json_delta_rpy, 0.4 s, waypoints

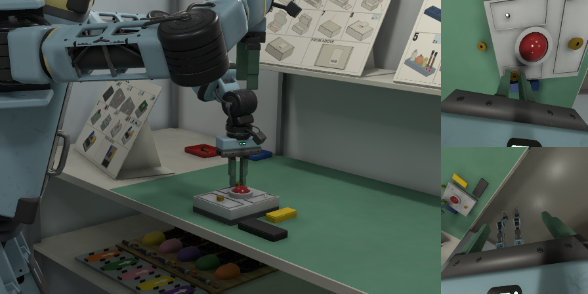R 445 -167 1172, 0 0 -100, 0 -100 0, 110. L 505 263 841, 1 1 -100, -96 -27 -1, 18. Base. Camera 210 -1504 1362, 13 96 -23, 99 -13 2

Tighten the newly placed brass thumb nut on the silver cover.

{"right": {"position": {"x": 0.3, "y": -0.2, "z": -0.3}}, "left": {"position": {"x": 0.0, "y": 0.1, "z": 0.0}, "rotation": {"roll": 0.0, "pitch": 0.6, "yaw": -45.5}, "grip": 0.11}, "base": {"forward": 0.0, "left": 0.2, "turn_left": 0.0}}
